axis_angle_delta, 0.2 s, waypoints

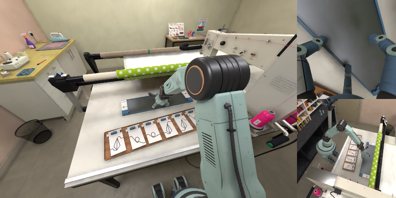R 582 -27 34, 44 -1 -90, 42 -88 22, 94, tips 0 -53 147, 50 29 146, -44 31 146. Base. Head -14 44. Camera 54 190 630, 70 -17 -70, -24 -97 0

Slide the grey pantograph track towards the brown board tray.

position: -1.6 0.0 -0.6; rotation: -0.32 0.91 0.25 1.2; gripper: 10.5; thumb: 0.0 -1.0 -0.1; index: 0.0 0.0 0.0; middle: -0.9 -0.3 0.0
base: 0.0 0.0 0.0
head: -0.3 -0.1
